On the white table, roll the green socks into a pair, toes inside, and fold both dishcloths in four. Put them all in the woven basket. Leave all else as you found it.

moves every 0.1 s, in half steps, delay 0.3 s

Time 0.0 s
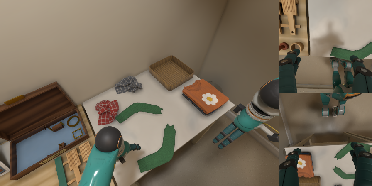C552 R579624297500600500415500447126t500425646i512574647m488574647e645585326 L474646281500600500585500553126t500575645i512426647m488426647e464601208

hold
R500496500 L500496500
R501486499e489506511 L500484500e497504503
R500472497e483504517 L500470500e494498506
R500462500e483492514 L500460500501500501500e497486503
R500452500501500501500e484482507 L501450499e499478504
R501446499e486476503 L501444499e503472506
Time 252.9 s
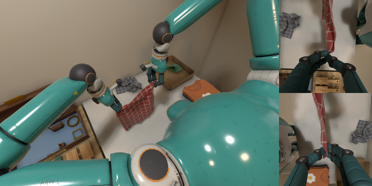C552 R511615354488599493447500585000t500493646i512505648m488503648e582524373 L468620327521597513553500415000t500506645i512498647m488497647e423566252

hold
hold
R498504503 L498504503
R483520515 L483520512
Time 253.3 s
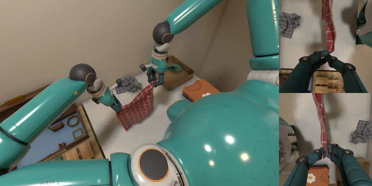C552 R511615354488599493447500585000t500493646i512505648m488503648e582524373 L468620327521597513553500415000t500506645i512498647m488497647e423566252

R466540527 L469540524
R457552535 L457552532
R455556541 L453554537
R455556544e456540517 L456554539
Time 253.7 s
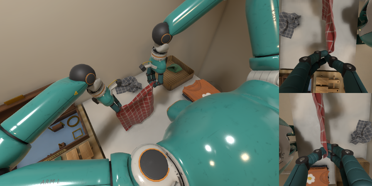C552 R508618356488599493447500585000t500493646i512505648m488503648e578528375 L466623329521597514553500415000t500506645i512498647m488497647e422568253

R457556548500500503500e460546519 L460556542
R458556551499500504500e467550523 L459556546
R458556554498500506500 L457554548
R459558552 L460556548
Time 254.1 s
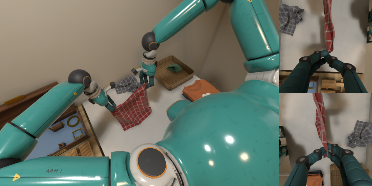C552 R498630366488599492447500585000t500493646i512505648m488503648e568538380 L456635338522597513553499415000t500506645i512498647m488497647e421574260

R463560550498500503500 L465558548503500500500
R466558550499500504500 L466556547
R470556548499500504500 L467554545
R474552543499500504500e481554511 L472550542
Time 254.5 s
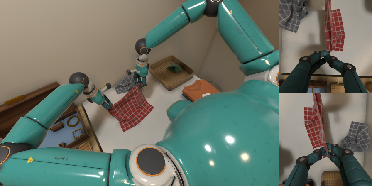C552 R489643377486599491447500585000t500493646i512505648m488503648e561552385 L447647349522597513553499415000t500506645i512498647m488497647e420582269

R477544536499500504500e482546506 L478544534503500500500
R487524520 L487526520
R496508505
R500498500
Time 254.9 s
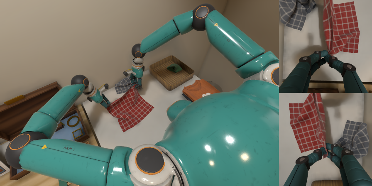C552 R482655388483598489447500585000t500493646i512505648m488503648e557564388 L441659358523596514553500415000t500506645i512498647m488497647e421589277

hold
hold
hold
hold
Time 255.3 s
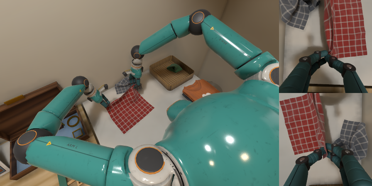C552 R481657389482598489447500585000t500493646i512505648m488503648e557565388 L440661360523596515553501415000t500506645i512498647m488497647e421590278

hold
hold
hold
hold
hold
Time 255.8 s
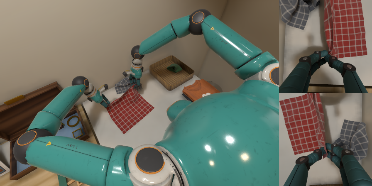C552 R481657389482598489447500585000t500493646i512505648m488503648e557565388 L440661360523596515553501415000t500506645i512498647m488497647e421590278

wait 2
Re503508505
Re512522514
Re517534521
Re518540522
Re518544522
Re516546518
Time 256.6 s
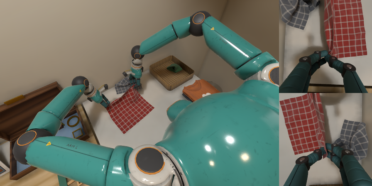C552 R481657389482598489447500585000t500493646i512505648m488503648e559569391 L440661360523596515553501415000t500506645i512498647m488497647e421589278

Re516548515
Re513548513
Re511552511
Re511552509
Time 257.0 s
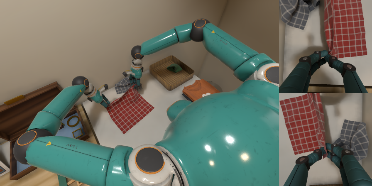C552 R481657389482598489446500584000t500493646i512505648m488503648e563579395 L440661360523596515553501415000t500506645i512498647m488497647e421589278

R505504494499498502500e515548507 L506498492500496500500
R518512476496486505500e523534510 L523498467497484500500
R529518459498478506500 L539500447496478502500
R537526450505482507500 L548508439492482504500e496478466
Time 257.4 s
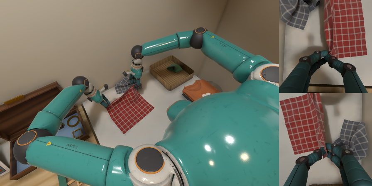C552 R482657389482598489446500584000t500493646i512505648m488503648e566590397 L440661359523596515554501416000t500506645i512498647m488497647e421589277

R542534446513488505500 L551518438485488503500
R544538443518494506500 L553526442480494502500
R546542445518500506500 L550536443478500503500
R544542448517500508500 L546540447479502504500
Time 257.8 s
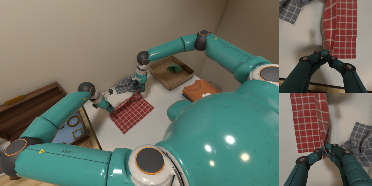C552 R489663379479597490435494576000t500493646i512505647m488503648e573593400 L450663347518598512565497424000t500506645i512498647m488497647e420585270

R539538454513500510500 L542542456485502506500
R531532463 L530542468493502512500
R523526474e503512500 L519538479502502517500
R512520484 L511534489508500516500
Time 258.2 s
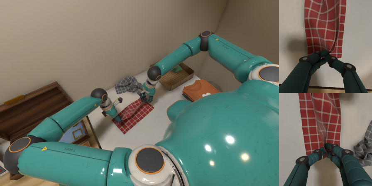C552 R499672367473596503436480574000t500493646i512505647m488503648e577596401 L460672335515599498565489425000t500506645i512497647m488497647e420589273

R506512492 L505526497509500512500
R504506495 L500512500
L500502500502500501500
hold
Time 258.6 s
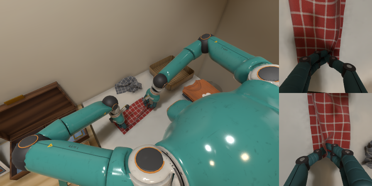C552 R502676363473596503436480574000t500493646i512505647m488503648e578598401 L462679332503600502565499424000t500506645i512497647m488497647e420592275

hold
R500500500502500501500t500513493i500490495m500490495 L501502498502500501500t500490495i500510495m500510495
R501500498t500503496i500499497m500500497 L502502497t500499497i500500497m500500497
R505500497t500489499i500512499m500514499 L504502495502500501500t500511500i500487499m500488499
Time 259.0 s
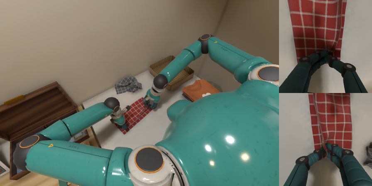C552 R502677363473596503436480574000t500493646i512505647m488503648e578599401 L462679332503600502565500424000t500506645i512497647m488497647e420592274

R505500497t500482499i500518499m500519499 L505502494503500502500t500517501i500482499m500482500
R504498495t500481501i500518501m500521500 L505500494t500518502i500481500m500481501
R504498495t500489501i500511501m500513501 L505500494503500502500t500510501i500489500m500488500
R504498495m500506500 L505500494m500494500
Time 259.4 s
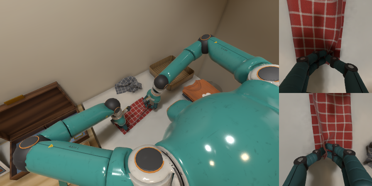C552 R503677363472596503436479574009t500486645i512513646m488512646e578599401 L463680331501600504565502424007t500513644i512489646m488489646e420593274

R504500495m500501500 L505500494502500501500t500502500i500499500m500499500
R504498495 L505498494503500502500
R505494497498500499500 L505494494e499490502
R508482496495500496500 L504482495e500482500
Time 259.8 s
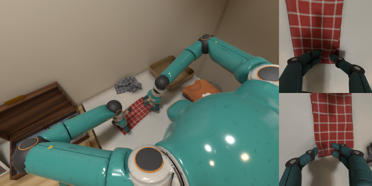C552 R504676362472596503436479574032t500475646i512523647m488524646e578599401 L464679330500600506565505425028t500523645i512478646m488477646e420593273

R512472497491500493500 L499468494498500499500t500496499i500502499m500503499
R512456501484500485500 L492448491497500498500t500492498i500505499m500505499
R510450500479496478500 L484436485494500495500t500499500i500501500m500501500
R497450500488476486500 L470426479494500495500i500499501m500499501
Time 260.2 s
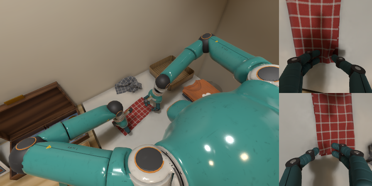C552 R506672361475597500436483575032t500475646i512524647m488524646e579596402 L465675329499600507565506425029t500524645i512478646m488478646e420589272

R483462499501456493500 L459422475495500496500i500497501m500497501
R470474497508444496500 L446426478
R462482496510440500500 L436434485498502499500m500499500
R460488496512438501500 L425448508499508502500
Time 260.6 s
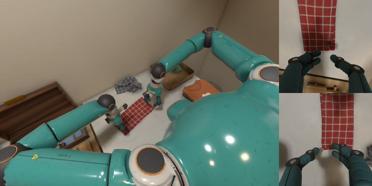C552 R506663360487599489423497563032t500475646i512524647m488524646e577589401 L459660324502600503566501424026t500522645i512479646m488479647e420579261

R458490495513438503500e452486480 L419458528498512503500
R455496493512438501500e449488478 L418464540498514503500
R455502490511438499500 L419470546498514503500
R454510484508438496500 L425474543498512503500
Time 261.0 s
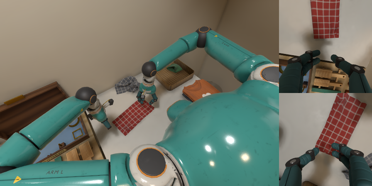C552 R497659359491599493403493521032t500475646i512524647m488524646e567587398 L443647325502600502562500421027t500523645i512478646m488478647e421573254

R452512483508438496500 L437476535499510504500e501494528
R454514481507436498500 L464488520
R456516481505438497500
R461518482505446497500 L500502500500500500500
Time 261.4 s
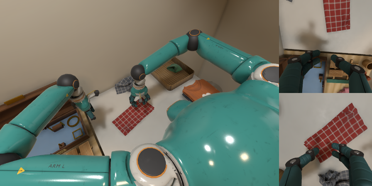C552 R487661357496600496404495474032t500475646i512524647m488524646e555588391 L427641334500600500554500416027t500523645i512478646m488478647e421573260

R467512487507458498500
R481506492504476498500
hold
hold
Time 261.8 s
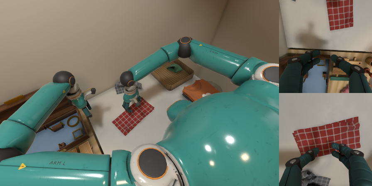C552 R478664353500600500422500437032t500475646i512524647m488524646e545591382 L425640335500600500553500415027t500523645i512478646m488478647e421573261

hold
R505536497499494502500t500498500i500503500m500503500
R511572493500488500500
R511576493m500502500e498538496
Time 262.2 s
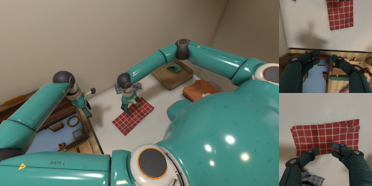C552 R477664353500600500424500435032t500475646i512524647m488524646e544591382 L425640335500600500553500415027t500523645i512478646m488478647e421573260

R507558495e497526495
R504532498
R500508500
L500502500
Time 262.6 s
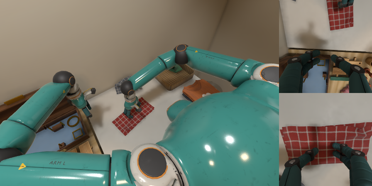C552 R479679352501600500428501431036t500473646i512526647m488526646e544599381 L425641335500600500553500415027t500523645i512478646m488478647e421573260

Ri500501500
Rt500505499i500496500m500497500
Ri500495500m500496500
Rt500506500
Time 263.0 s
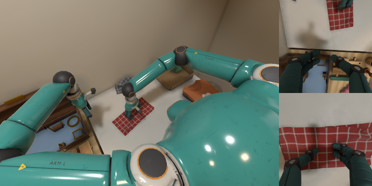C552 R479680351500600500428500431036t500473646i512526646m488526646e544599381 L425641335500600500553500415027t500523645i512478646m488478647e421573260

R502504501t500504500i500496500m500496500
Rt500504500i500496500m500496500
Rt500505500i500496501m500497501
Rt500505500i500496501m500497501
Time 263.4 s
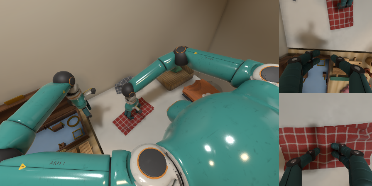C552 R479680351500600500428500431026t500478645i512522646m488522646e544599381 L425641335500600500553500415027t500523645i512478646m488478647e421573260

Rt500504500i500496500m500497500
Rt500505500i500495500m500496500
Rt500505500i500495500m500496500
Rt500505500
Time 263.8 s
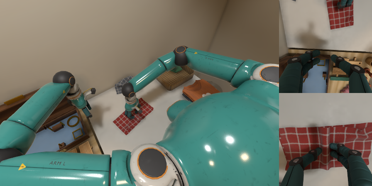C552 R479680351500600500428500431017t500483645i512517647m488519646e544599381 L425640335500600500553500415027t500523645i512478646m488478647e421573260

Rt500505500i500496500m500496500
Rt500505500i500496500
Rt500505500m500496501
Rt500506499i500496500
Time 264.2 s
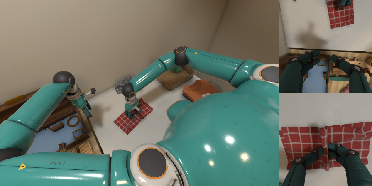C552 R479680351500600500428500431008t500488646i512513646m488515646e544599381 L425641335500600500553500415027t500523645i512478646m488478647e421573260

R502504501500500500500t500506499i500495500m500496500
Rt500506499m500495500
Rt500501500i500494500m500495500
Ri500500499m500495500
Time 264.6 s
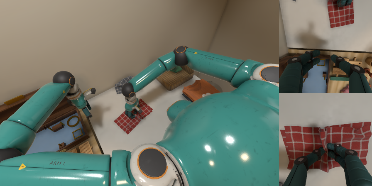C552 R479680351500600500428500431003t500491646i512511647m488512647e544599381 L425640335500600500553500415027t500523645i512478646m488478647e421573260

Rt500500499i500500499m500494499
Rm500494500
Rt500503499i500498500m500499500
Rt500510496i500493498m500495498
Rt500516492i500489495m500491495
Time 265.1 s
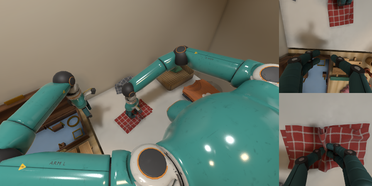C552 R479680351500600500428500431001t500491646i512510647m488508647e544599381 L425641335500600500553500415027t500523645i512478646m488478647e421573260

Rt500520490i500486494m500487494
hold
hold
hold
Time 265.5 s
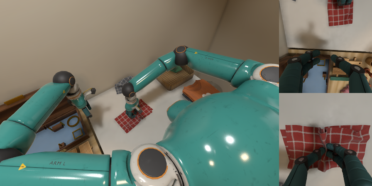C552 R479680351500600500428500431000t500492646i512509646m488508646e544599381 L425640335500600500553500415027t500523645i512478646m488478647e421573260

hold
R499482502
R500458503
R503440510
R506434518
R510428533
R515424550e529450525
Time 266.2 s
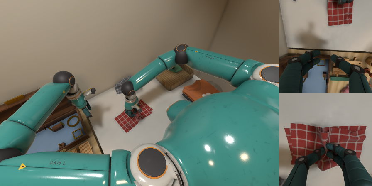C552 R479674352500600500428500431000t500492646i512509646m488508647e545595383 L425640335500600500553500415027t500523645i512478646m488478647e421573260

R519424563
R521428570 L501502506
R525444578500502500500 L503508535500506500500
R528458588503506500500 L506512571500512500500
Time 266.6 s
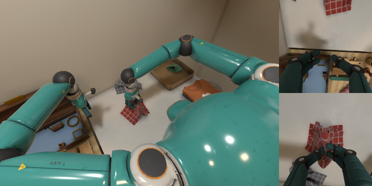C552 R482657361500600500428500431000t500492646i512509646m488508647e551584388 L425640335500600500553500415027t500523645i512478646m488478647e421572260

R530476595504510501500 L510518591500516500500
R532486602503512502500 L512522598500518500500
R534490603505512504500e548490523 L518526598502518501500
R534492603506512502500e544490519 L526530594503516502500
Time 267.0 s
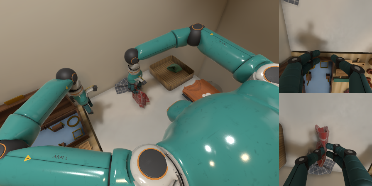C552 R488646378499600501426500433000t500492646i512509646m488508647e562580395 L426642345500600500548500412027t500523645i512478646m488478647e421576274

R534494603506512502500e539498515 L535538588503512502500
R535498601503512502500e536504513 L541546583506508502500
R536496597503510502500e534500512 L545548581508508503500
R541502590503510502500 L549554577506508502500
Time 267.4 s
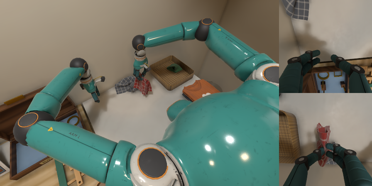C552 R495643401497600504420500440000t500492646i512509646m488508647e572579399 L431648366500600501537501407027t500523645i512478646m488478647e427583294

R550516575498506509500 L549554574506508502500
R559522561493502515500 L547546573508508503500
R566532552492500517500 L545542566506508502500
R567536545491498518500 L538536555506506502500
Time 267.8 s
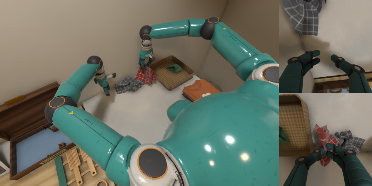C552 R504643422495600506416499446000t500492646i512509646m488508647e581581402 L442660384499600504531504405027t500523645i512478646m488478647e436590310

R568538540489498517500e576526506 L520522533
R566542539489498517500e567526502
R563546539489498517500e560532498
R563550539489498517500e551538497
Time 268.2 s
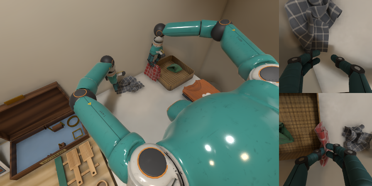C552 R518650433482598499417484447000t500492646i512509646m488508647e599587405 L451668398498600508526509404027t500523645i512478646m488478647e445596320

R561554535489498517500e542540495
R554552532489500517500e533540493
R543550526492500514500e519540495
R532550517493498512500e508538496
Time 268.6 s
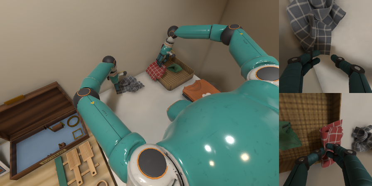C552 R531661441469595491421469447000t500493646i512509646m488508647e610594404 L451669398497600509526509404027t500523645i512478646m488478647e445596320

R523544513494498511500e502532497
R517536511495500506500
R509520505498500503500
R503506502
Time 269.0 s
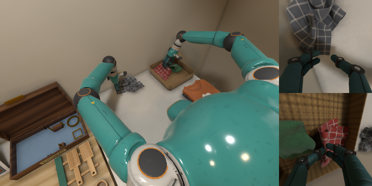C552 R540671447459590484426457449000t500493646i512509647m488508647e613603403 L451668398497600509526509404027t500523645i512478646m488478647e445596320

hold
hold
hold
hold
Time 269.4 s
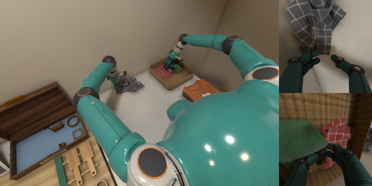C552 R542675448457589483427455449000t500493646i512509647m488508647e613605402 L450668398497600509526509404027t500523645i512478646m488478647e445596320

Rt500515492i500489495m500489495
Rt500502497i500499498m500500498
Rt500488499i500510499m500511499
Rt500483500i500515500m500515500
Rt500481501i500515501m500516501
Rt500489501i500509501m500509501
Rt500496500
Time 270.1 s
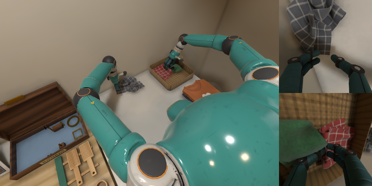C552 R542675448457589483427455449006t500489644i512512645m488512646e613605402 L451669398497600509526509404027t500523645i512478646m488478647e445596320

hold
R504484501
R512456507
R509432507505500494500
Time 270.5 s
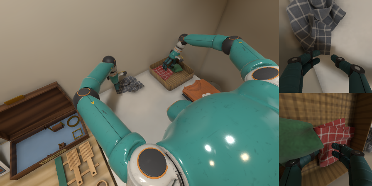C552 R542675448457589483427455449032t500475645i512524646m488524647e613605402 L451668398497600509526509404027t500523645i512478646m488478647e445596320

R496420499512502481500
R480414490518504471500
R470412484519504466500
R460416479520502468500e457432507
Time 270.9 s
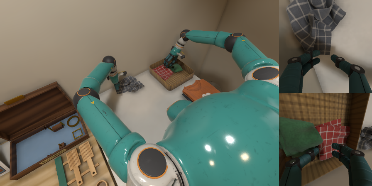C552 R543664449461591485425459448032t500475645i512524646m488524647e616596403 L451668398497600509526509404027t500523645i512478646m488478647e445596320

R454424471518502471500e446440504
R452434470513502477500e443454501
R453444473511502483500
R466464478507502488500
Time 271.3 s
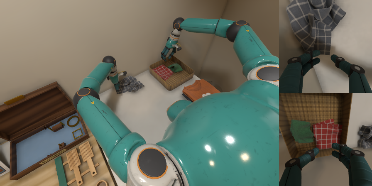C552 R537646445484599500417486446032t500475645i512524646m488524647e607582404 L451669398498600509526509404027t500523645i512478646m488478647e445596320

R483482489
hold
hold
R501514493494518501500t500502500i500499500m500498500
